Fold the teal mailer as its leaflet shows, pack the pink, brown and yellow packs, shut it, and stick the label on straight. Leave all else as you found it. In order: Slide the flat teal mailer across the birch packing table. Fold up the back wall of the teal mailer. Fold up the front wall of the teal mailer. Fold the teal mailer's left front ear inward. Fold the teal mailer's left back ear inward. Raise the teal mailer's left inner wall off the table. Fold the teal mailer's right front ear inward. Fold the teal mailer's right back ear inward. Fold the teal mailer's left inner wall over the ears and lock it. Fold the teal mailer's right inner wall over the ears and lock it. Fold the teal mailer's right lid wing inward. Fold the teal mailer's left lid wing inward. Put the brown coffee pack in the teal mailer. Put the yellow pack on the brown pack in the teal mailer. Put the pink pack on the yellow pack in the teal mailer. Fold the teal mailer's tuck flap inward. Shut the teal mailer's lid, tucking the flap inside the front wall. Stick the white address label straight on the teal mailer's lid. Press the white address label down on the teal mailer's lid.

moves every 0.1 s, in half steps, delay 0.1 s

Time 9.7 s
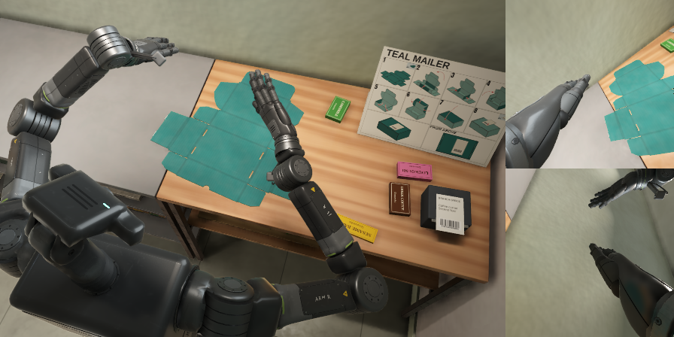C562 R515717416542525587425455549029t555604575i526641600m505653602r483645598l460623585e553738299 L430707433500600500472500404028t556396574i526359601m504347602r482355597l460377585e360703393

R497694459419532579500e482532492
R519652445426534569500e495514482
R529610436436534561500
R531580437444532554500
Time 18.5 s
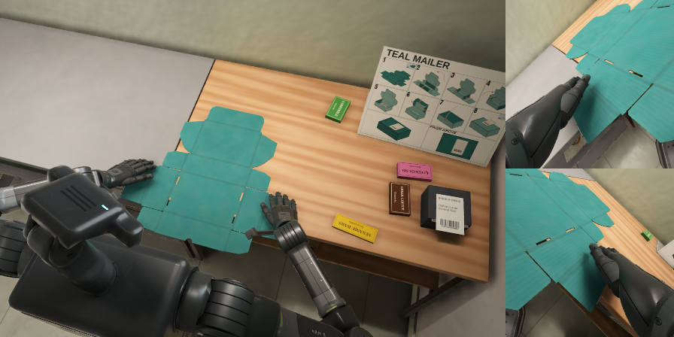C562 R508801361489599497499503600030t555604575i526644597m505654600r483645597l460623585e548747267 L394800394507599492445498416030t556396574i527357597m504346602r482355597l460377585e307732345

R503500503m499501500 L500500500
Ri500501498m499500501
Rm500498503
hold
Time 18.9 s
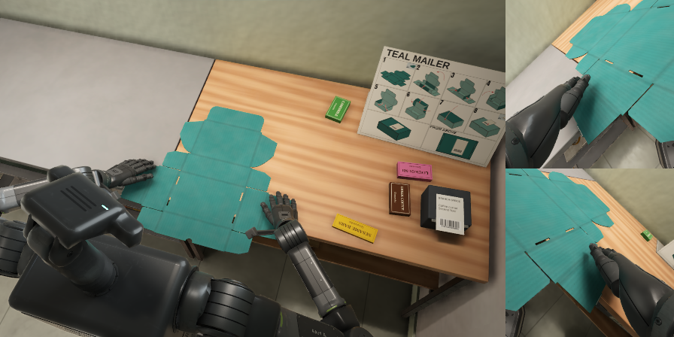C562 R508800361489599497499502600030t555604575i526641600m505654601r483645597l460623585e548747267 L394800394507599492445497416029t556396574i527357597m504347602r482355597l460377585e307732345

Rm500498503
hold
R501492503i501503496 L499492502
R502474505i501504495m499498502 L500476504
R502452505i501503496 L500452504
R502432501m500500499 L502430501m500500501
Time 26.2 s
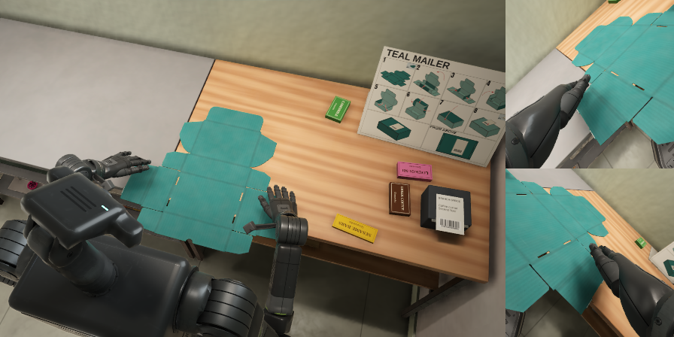C562 R505789361489599499493500600030t555604575i527644597m504653602r483645597l460623585e503778273 L394787395509599487447494415014t556396574i525365606m504369619r487386619l460377585e333769323

R424528517520462500500e475502477 L500478533464490479500
R424528517520462500500 L503478532465490480500
R425528518522462501500 L504476530465488480500
R426526517522464501500 L504476530465488481500
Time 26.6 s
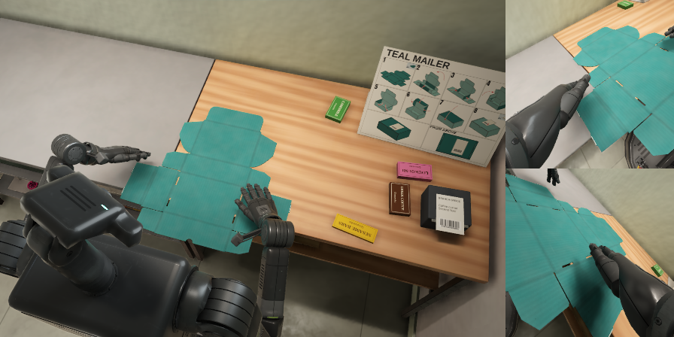C562 R490795365489599509469488594030t555604575i527644597m504653602r483645597l460623585e498779269 L395783400524591466451481415014t556396574i525365606m504369619r487386619l460377585e336769334

R426528517519464502500 L502478529465490481500
R426528517520462500500 L502480529465490481500
R428528517520462500500e497500505 L504478529465490480500e508484544
R431528516520464500500 L504478529465488480500e499478541
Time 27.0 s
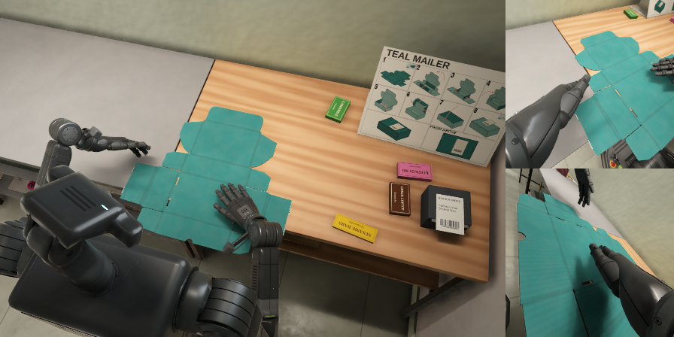C562 R476800369485597519447476581030t555604575i527644597m504653602r483645597l460623585e498779267 L396778404538576448453467418014t556396574i525365606m504369619r487386619l460377585e340767343

R433528515519468502500 L503480528465488481500e498478539
R445528514514472502500 L503482528465490481500e498480537
R460528510513480501500 L503482528465490481500e499478535
R477528507506488501500 L503480526465490480500e503480532
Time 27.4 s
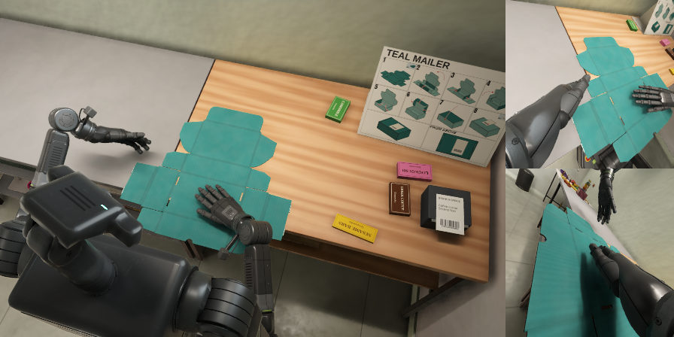C562 R464806372480595526432468565030t555604575i527644597m504653602r483645597l460623585e497779270 L397774409551556435454454424014t556396574i525365606m504369619r487386619l460377585e340763351

R488530501504494502500 L504480524465488481500e503482528
R497530501 L504480524466488482500e501482527
R501528498 L503482526466488482500e505484527
R502522496i500499501 L503482526465490480500e513488524
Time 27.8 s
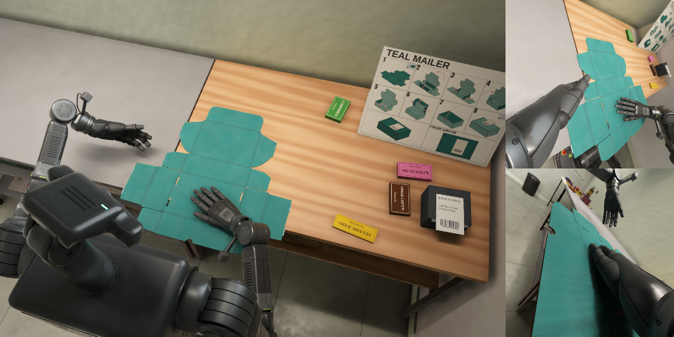C562 R461810373478593528430465561032t555604575i527645595m504655600r483645597l460623585e497779270 L397769414562533429452444433014t556396574i525365606m504369619r487386619l460377585e341759357

Rt499501500 L506484525465490480500e511488523
Rt501500501m501497504 L506482525465490481500e505486522
Ri501496505m501496504 L506482525465488481500e509488519
Rm502496505r500498503 L504484524465488481500
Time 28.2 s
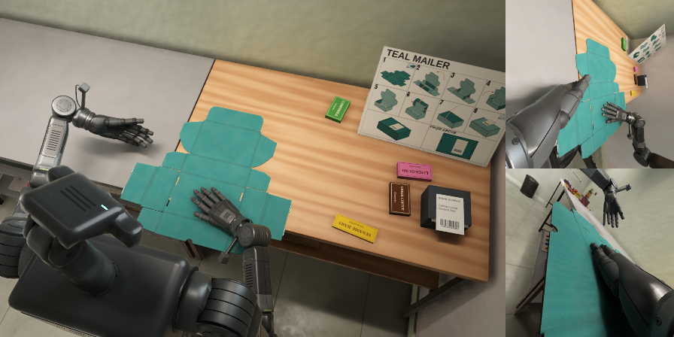C562 R461811373476593530430463561032t555605573i526646593m504656599r482646596l460623585e497779270 L398765418569507428448436443014t556396574i525365606m504369619r487386619l460377585e343757362

Rt501499502i501495506m502495505 L506488525465488481500
Ri501494506m502495506 L507498523464488483500
Rt501498502i501494507m501494507r500497503 L509508524463488485500
Rt500499502i501494507 L509522524463488489500
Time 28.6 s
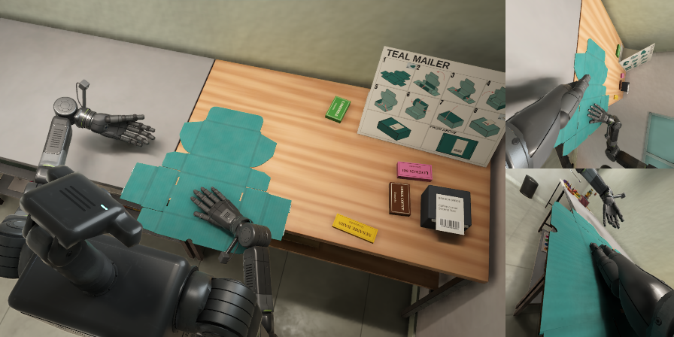C562 R461811373476592530431462561031t555605574i527645594m504655599r482646597l460623585e497779269 L399763423574482436444430455014t556396574i525365606m504369619r487386619l460377585e346756365

Rt501498502m501494507 L511532525462488491500
Ri501493507 L512538526462488491500
Rm502494507 L513538524462488491500
R503516497i501493507 L509524515476492495500
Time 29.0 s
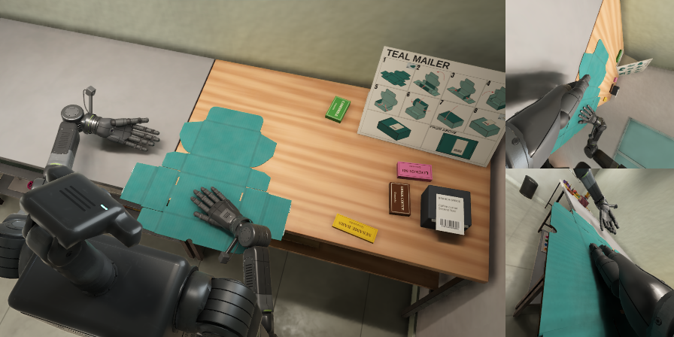C562 R461811373476592530431462561031t555604575i527645595m504655601r482645597l460623585e497779269 L401768428577462449442424469014t556396574i525365606m504369619r487386619l460377585e351755367

Rm502493507 L504510506
Ri500493508
Rm501493507
hold
R505516498500498491500t501500501i500493508m501493508 L502500501
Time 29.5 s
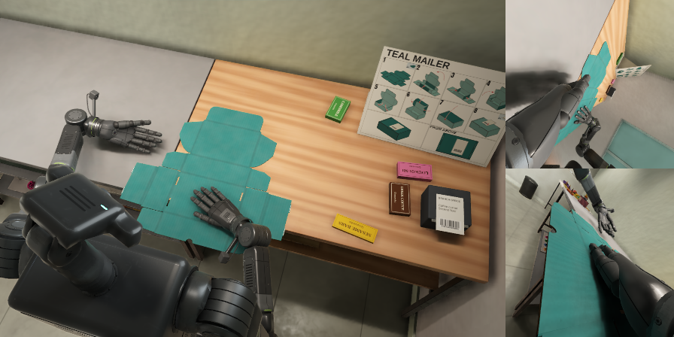C562 R461811373475592530431462561031t555603575i527644596m504654601r483645598l460623585e497779270 L402770430578457454442423474014t556396574i525365606m504369619r487386619l460377585e353755369

R505516503510500487500
R506516505518500484500i500493508
R506516507524500482500i500493508r500501499
R507516508525500483500t499499502
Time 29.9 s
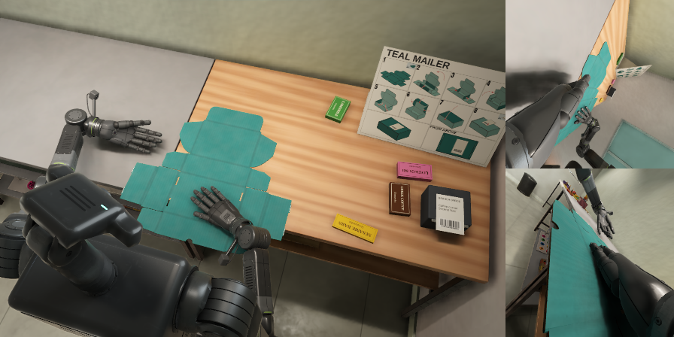C562 R461811374478590538430458558028t555605573i527643597m505652604r482643599l460623585e497779268 L402770430578457454442423474014t556396574i525365606m504369619r487386619l460377585e353755369

R507516510525500483500t502497503
R508516510527502484500i500496504
R508516510528502482500t503497504m500497503
R506514511528502482500t501497504
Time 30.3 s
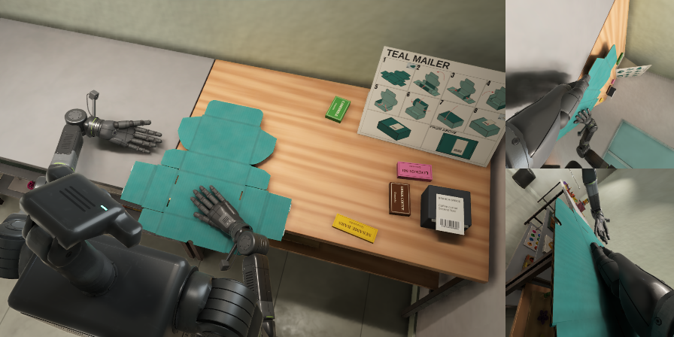C562 R462810377483582554427452549027t555605572i527643598m505650605r482644598l460623585e499778265 L402770430578457454442423473014t556396574i525365606m504369619r487386619l460377585e353755369

R508514512527502484500t501497505i499495505m499498502e504498491
R508514512522502486500t503497504m500498502
R507516508512504488500t502496505m500499501
Rt503496505m500499501
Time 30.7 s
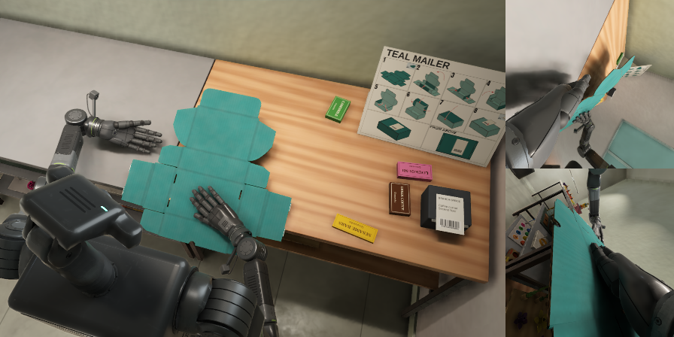C562 R462810379486572568424448540027t554605573i527643598m504651604r482644598l460623585e502777263 L402770429578457454442423473014t556396574i525365606m504369619r487386619l460377585e353755369

R506516505m500499500
Rt502496505m501499500
Rm501499501
Rt504495505m501499501 L506500501498500499500
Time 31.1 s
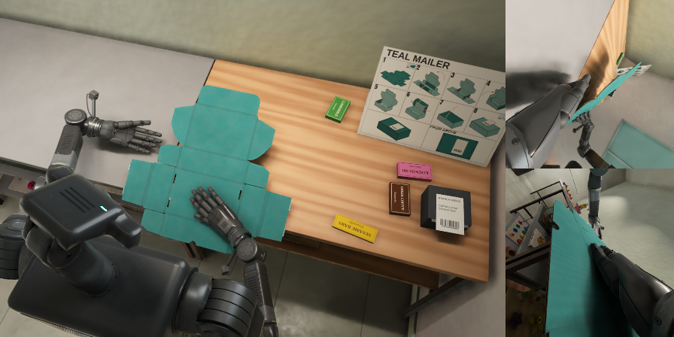C562 R462809379487570570424448539028t554605574i526643597m504652603r482644598l460623585e502777263 L402770430578457454442423473014t556396574i525365606m504369619r487386619l460377585e353755369

Rt505495505 L527502495498500495500
Rt505495505m501498502 L550504488498502490500
Rm501499502 L566506482499502488500
Rt505495504 L569506479501502487500
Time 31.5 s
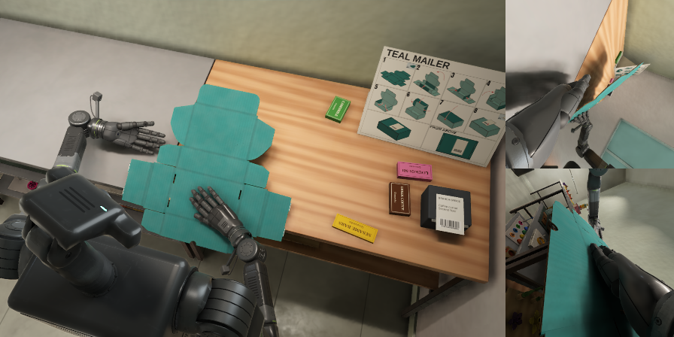C562 R462809379487570570424448538029t555604574i526644597m504653602r482644598l460623585e502777263 L406770428576455454439425474014t556396574i525365606m504369619r487386619l460377585e356757368

Rm501498503 L569504479505504489500
Rt506495504m501498502 L567504478506504492500
Rt504495505 L566502477507504494500
Rm501499501 L564504477507504494500
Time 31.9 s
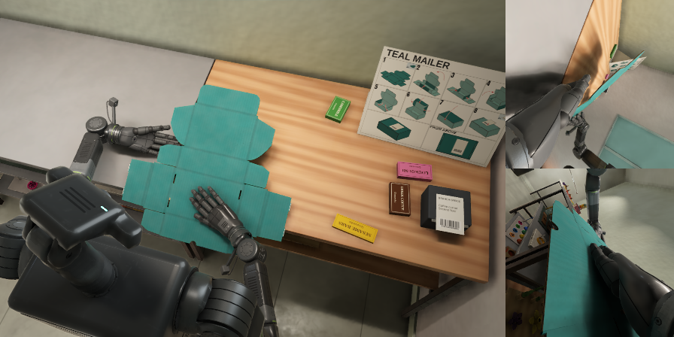C562 R462809379487570570424447539029t555604574i527644597m504653603r482644598l460623585e502777263 L419771424572451451434430474014t556396574i525365606m504369619r487386619l460377585e362762365

R504518500486502496500t504495505 L542502484
R503520497474502499500 L520500496
R503522495467502500500i500494506
R503524493464504501500t505496504
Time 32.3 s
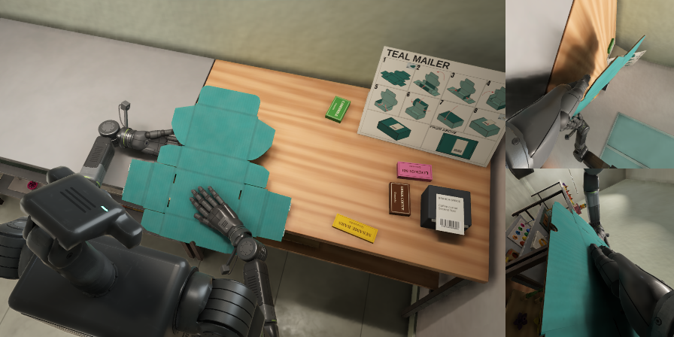C562 R462810378485574566425448542030t555604575i526644597m504653602r482644598l460623585e502777264 L427771420569450448431433473014t556396574i525365606m504369619r487386619l460377585e366764362

R504524491462504500500
R502524490461502499500
R502524490461500499500t505495503i500492507 Lr500501501
R501524487461500499500t505496501i500492508m501495506 Lr500503502
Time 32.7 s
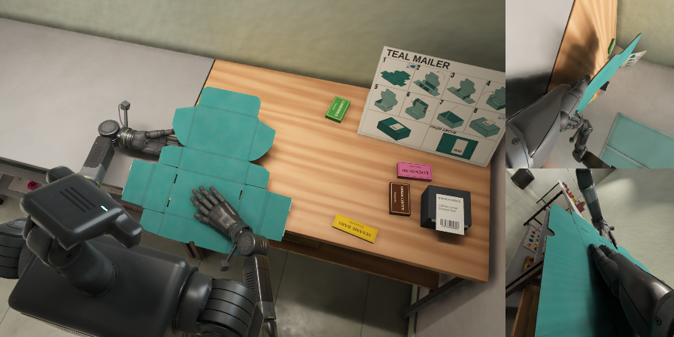C562 R461811376480585550428453552033t555603576i527645595m504656599r482647595l460623585e500778266 L427771420570450448431432473014t555396574i525365606m504369619r486384618l460377585e366764362

R502526486459500499500t505497501r500497504 Lr501507504
R500526485459500499500t504498501i500494507m500493508r500496505l499499501e486508525 Lr502510505
Rt502499501l499498502 Lr504513505
R502526492477500492500t499500500i500493508l499497504 Lr505513505
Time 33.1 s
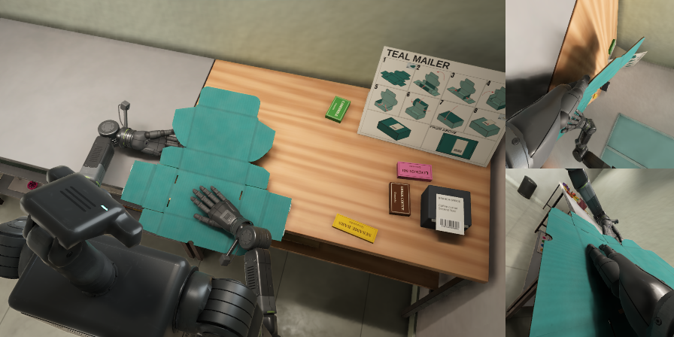C562 R461811373475591533431459559037t559600577i527645594m504658596r483649592l460626582e499779269 L427772420570451448432432473014t555396574i525365606m504369619r485380617l460377585e366764362

Ri500491510m501491510r499494508l500496505
Rt498503497r499493508l500495505
Rt498504497i500491510m500491511r499491511l500495506
Ri500490511r500490511l499495505
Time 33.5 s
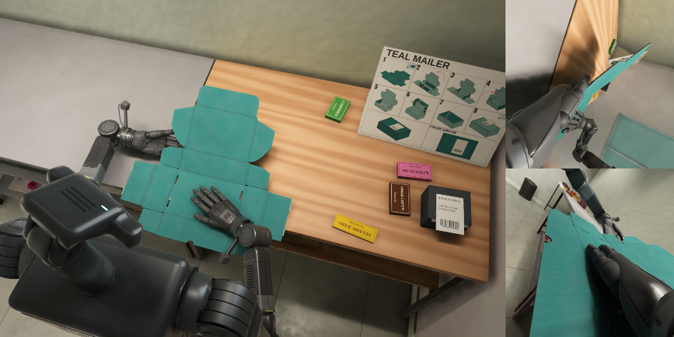C562 R461811373474592531431460561036t558601577i527645595m504657597r482649592l460625582e498779269 L427772420570451448432432473014t556396574i525365606m504369619r486382618l460377585e366764362

Rt498502499m500490511 L503494497508502497500
Rt500500499i500489511m501488513r500490511l500495505 L505492489521508498500
Rm501487514r500489511 L506490483532512502500
Rt497501500r500489511l500495505 L506486478536514503500
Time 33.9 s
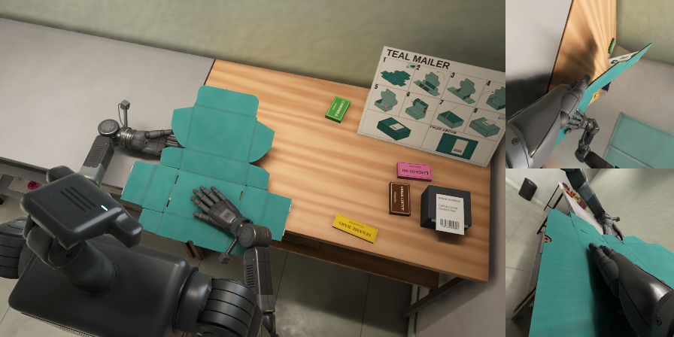C562 R460810373474591531431460560032t557603574i527644596m504656599r482647594l460623584e498779269 L427772419569454444432433470014t556396574i525365606m504369619r486382618l460377585e366764362

Rt493502501i501490510r500490511l500497504 L505486476537514506500
Rt496502500m501488513r500490510l500497503 L505484474537514506500
Rt501500500i501491509m501488512r500490510 L509482471536514508500
L510482469533516509500
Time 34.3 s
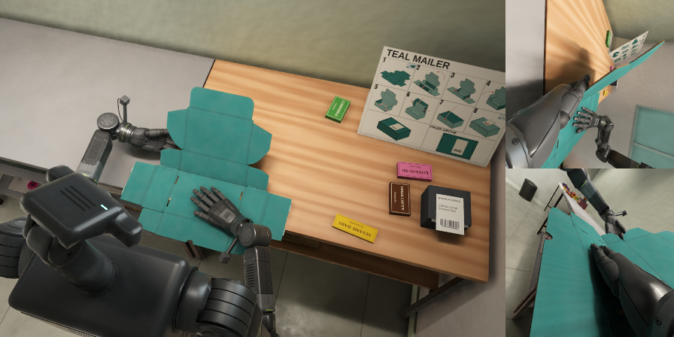C562 R460810373474592531431460561029t552605575i527643597m504654601r482645597l460621587e498779270 L427770415565473429432438461014t556396574i525365606m504369619r486383619l460377585e364764362

Rm501490510l500499502 L510484469534516512500r504511504
Rt502499500m501489511 L510486469534518513500
Rm501488512r500491509l500499501 L510488469534518513500
Rt501500500l500498502 L508488468533518511500r504511504
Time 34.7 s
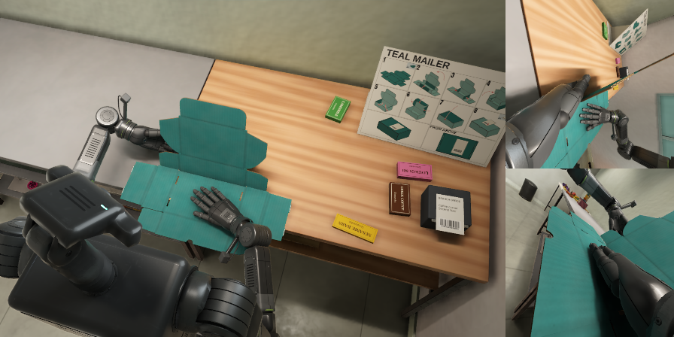C562 R460810373474592530431460561030t555604574i527643597m504654601r482644598l460621587e498779270 L428769409559496419433442454014t556396574i525365606m504369619r486385619l460377585e361764362

Rt499500500l500499501 L506494468533518509500
Ri500492508l500501499 L504498467532520506500r504512504
Rm501488511r500492508 L502500468532522506500
Rt498501500l500502498 L499502469533522504500r504512504
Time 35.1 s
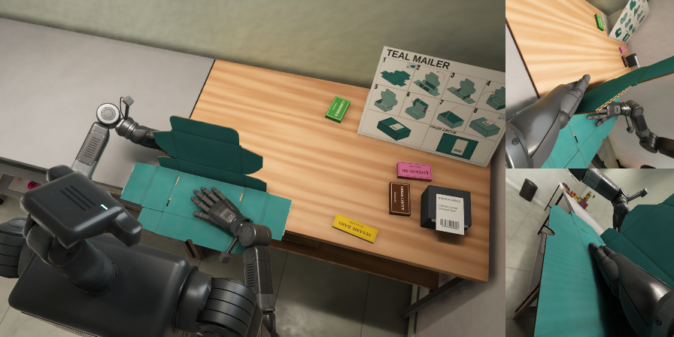C562 R460811373474592530431461561030t557603574i527643597m504653602r482644599l460620588e498779270 L428768403549520415431448449014t556396574i525365606m504369619r486386620l460377585e358763361

Rt497501500r500493507l500502498 L496504470532522502500
Rt498501500 L494508471533522500500
Rt501500500r500493507 L493508472533522500500
Rr500494507 L493512472532524502500
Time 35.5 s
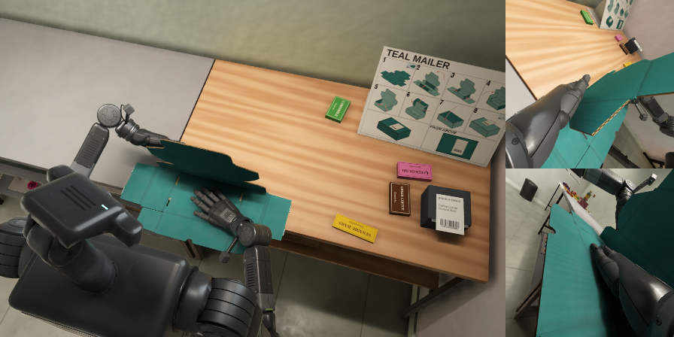C562 R460811373474592529431461561029t553605574i527644597m504653602r482644599l460623585e498779270 L427770398536540416425458448014t556396574i525365606m504369619r486388621l460377585e355763361

L492512474532524502500
Rt501499500 L490514473531524499500
Rm501488512r501492508 L488518474532524497500
Rt500499500i501491510r501491508 L488522474532524497500
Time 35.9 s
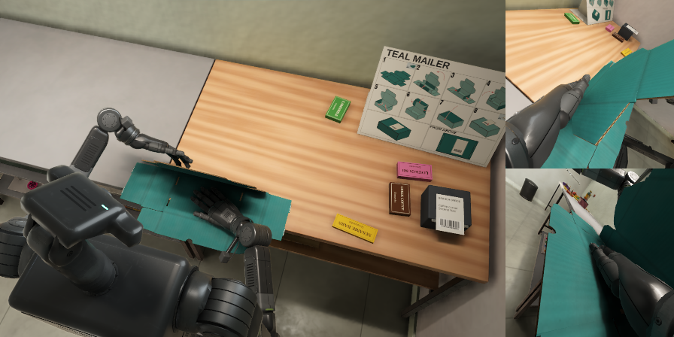C562 R460811373474592529431461561030t555604574i527644596m504654601r482644599l460623585e498779270 L425773393524559423418469452014t556396574i525365606m504369619r486389621l460377585e352763359

Rt500501500r501492508 L487524476530524496500
Rr500494506 L485526475530524496500
Ri501490510r500495505 L484528477530524496500
Ri500489510 L484530477531526495500
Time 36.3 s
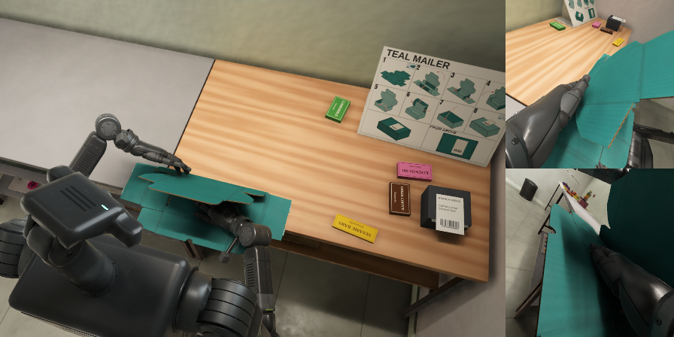C562 R460811373474592529431461561030t556604574i527644597m504654602r482644599l460623585e498779270 L422777389514574434411481459014t556396574i525365606m504369619r487389621l460377585e348764356

L491522487517516497500
Ri501490509m501487512 L498504499495498502500
L508488510475484506500
L512480517465478508500
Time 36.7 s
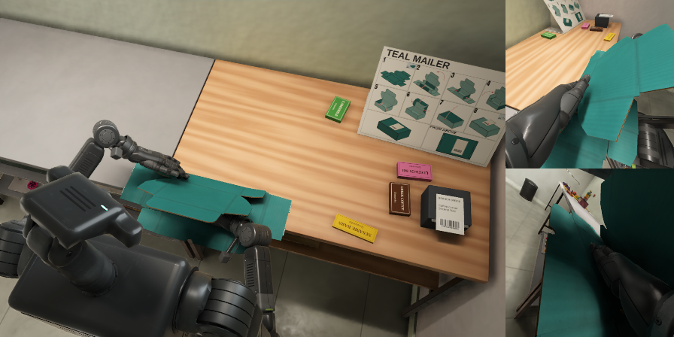C562 R460811373474592529431461561030t555604574i527644596m504654601r482644598l460623585e498779270 L420780388511582443407488466014t556396574i525365606m504369619r487389621l460377585e346765353

Ri501490510m501487513r501495505 L512480521464478507500
L513480524464476506500
Ri500489511 L513484524465476504500
Rr500496505 L513484524463476503500
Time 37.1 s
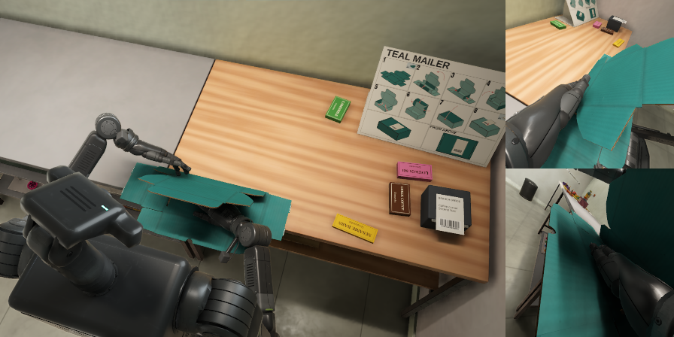C562 R460811373474592529431461561030t555604574i527644596m504654601r483644598l460623585e498779270 L423775391517568429413477457014t556396574i525365606m504369619r488393622l460377585e350764357

Rr500496504 L511486525463476503500
L512488526463476503500
L510490527464478501500
L512492527464478501500
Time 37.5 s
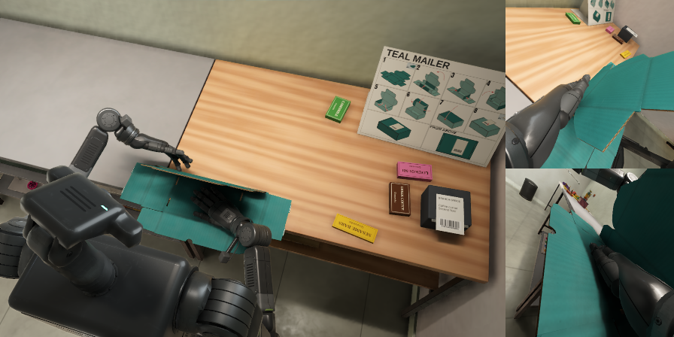C562 R460811373474592529431461561030t555604574i527644596m504654601r482644598l460623585e498779270 L425772395528551419421465450014t556396574i525365606m504369619r489394623l460377585e353763360

Rm501486513 L510492527465478499500
L510494527467478500500
L509494528466480497500
L509496528466480497500
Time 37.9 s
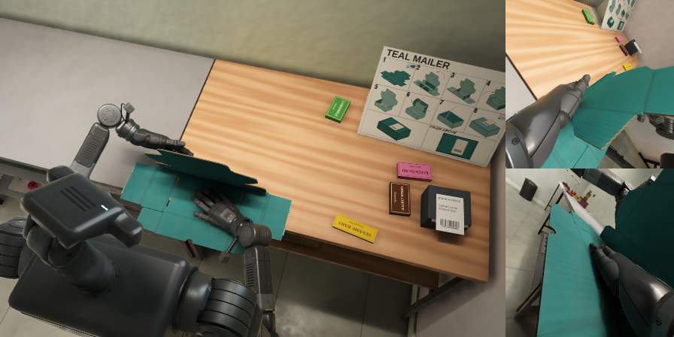C562 R460811373474592529431461561030t555604574i527644596m504654602r482644598l460623585e498779270 L427769399540532414428454449014t556396574i525365606m504369619r489395623l460377585e356763361

Ri501489511m501486513 L504498529466482493500
L500502529467482491500
L497506530466484487500
L497508530467484485500
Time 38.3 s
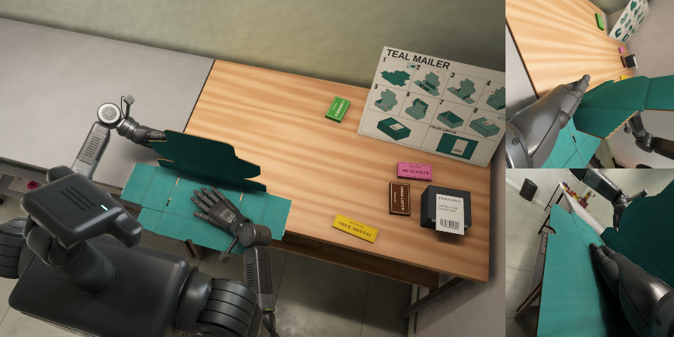C562 R460811373474592529431461561030t555604574i527644596m504653602r482644598l460623585e498779270 L428768405552511415432445452014t556396574i525365606m504369619r489396623l460377585e359763362

Rr501497504 L497510530467484485500
Ri500489512 L497510530468484488500
Rr500497503 L498510528468484488500
Rr500497503 L496510527467486489500
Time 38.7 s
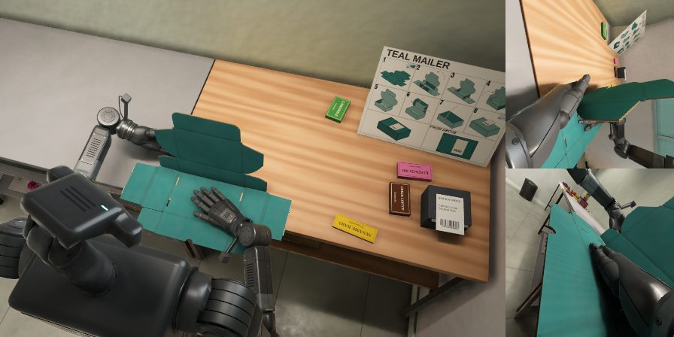C562 R460811373474592529431461561030t555604574i527644597m504654602r483645598l460623585e498779270 L428769410561487421431442457014t556396574i525365606m504369619r490396623l460377585e362764362

Ri501490511m501486514 L496512527467486491500
Ri501489511 L498512528468486494500
L501512527468486494500
Rm501486513 L501510527468488494500
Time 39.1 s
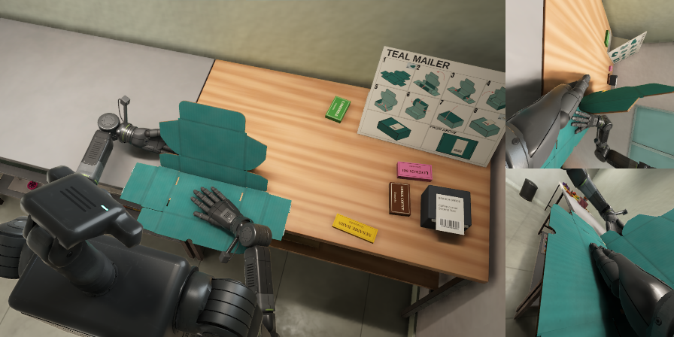C562 R460811373474592529431461561030t555604574i527643597m504653602r482644598l460623585e498779270 L428770416566467432431438463014t556396574i525365606m504369619r490397624l460377585e364764363

Rm501487512 L499508522476490495500
Ri501490509r500499502 L500504513486494498500
Ri501491509
Ri501491508r500499501
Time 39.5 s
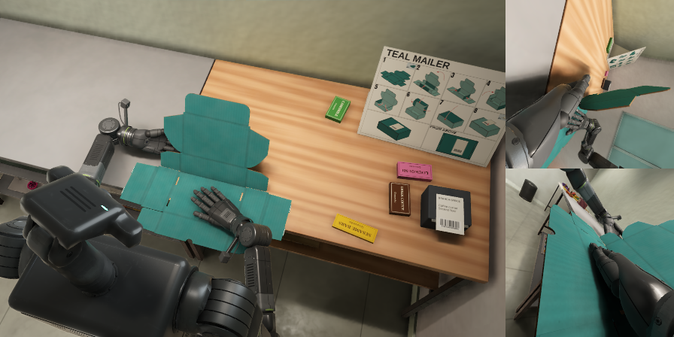C562 R460811373473592529431460561029t555604574i527643598m504653603r482644599l460623585e498779270 L427771420569455443431434469014t556396574i525365606m504369619r490397624l460377585e366764363

Ri501491508m501488511r501495504 L501500503
Ri501492507r500499500
Ri501493506r500500499 L494500504
Ri501494505m501489510r500501498 L462500515500492500500
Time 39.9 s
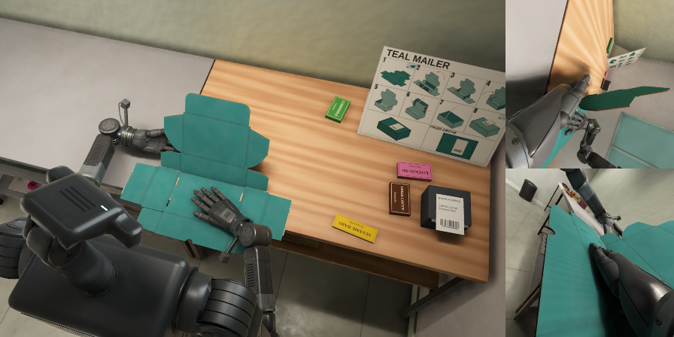C562 R460810373473592530431460561028t555604574i527642599m504652603r483643600l460623585e498779270 L427771420569454444431434469014t556396574i525365606m504369619r490397624l460377585e366764363

R505528494i501495504r500500498 L425498529500482500500
R505512494i501496503m501489510r500500498 L400498535502478501500
R505492494i501497502r500500498 L399496533502480501500
R503476497488498488500i501498501r500500497 L414492520506486501500
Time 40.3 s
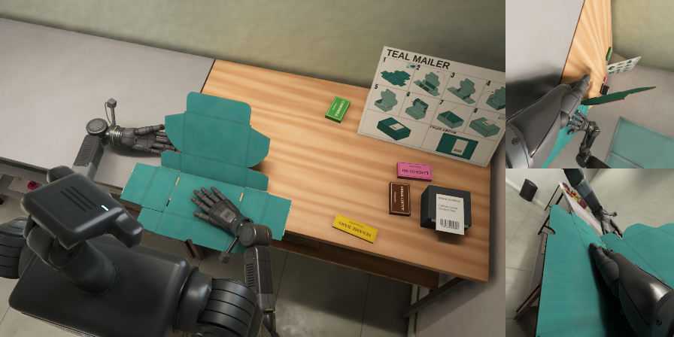C562 R460810373474592529431461561029t555604574i527643598m504652603r483643600l460623585e498779270 L416771424574455450434434463014t556396574i525365606m504369619r490398624l460377585e360763362

R504462502490496489500i501499499r500502495 L429486507513492501500
R504454511490490489500i501501496m501494506r500501497 L449480487520500500500
R502448519491484487500i500504495m500496504r500501499 L462476473525508503500
R502446529490478484500m499507494r500501501 L476472462530514503500
